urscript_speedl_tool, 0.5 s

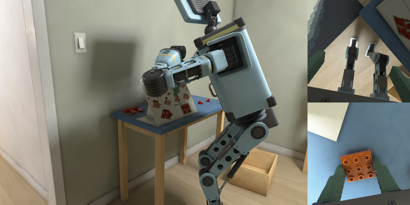R 160 463 1760, -1 100 0, -99 -1 16, 47. L 126 264 1223, 0 100 0, 17 0 98, 110. Base. Camera 492, 0 26 97, 100 -1 0

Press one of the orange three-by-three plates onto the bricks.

speedl(in_tool([0.139, 0.184, -0.023, 0.01, 0.00, 0.42]), a=5) # right
rq_move(170) # right
speedl(in_tool([0.000, 0.000, 0.000, 0.00, 0.00, 0.00]), a=5) # left
rq_move(0) # left
set_base([0.000, 0.000, 0.000])
